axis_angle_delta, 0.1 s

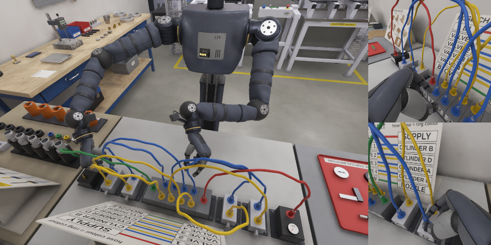R 661 -297 91, -9 62 -78, 100 6 -7, 1, tips 14 35 124, 16 58 125, 7 45 63, -10 43 56, -22 42 51. L 617 14 108, 59 -23 -77, -43 -90 -7, 10, tips 15 -29 124, 15 -65 125, 7 -42 72, -10 -41 63, -21 -39 58. Base. Camera 940 94 674, -69 -20 -70, -24 97 -4

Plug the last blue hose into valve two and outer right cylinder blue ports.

right position: 0.1 -0.1 0.0; rotation: 0.99 -0.02 -0.16 0.2; gripper: 0.0; thumb: 0.2 1.2 -0.4; index: 0.2 -1.2 -0.4; middle: 0.0 0.0 0.0; ring: 0.0 0.0 0.0; little: 0.0 0.0 0.0
left position: -3.5 0.0 0.1; rotation: -0.13 0.98 0.12 0.2; gripper: 1.1; thumb: 0.0 0.0 0.0; index: 0.0 -0.1 0.0; middle: -0.1 -0.1 0.2; ring: 0.0 0.0 0.2; little: 0.0 -0.1 0.1
base: 0.0 0.0 0.0
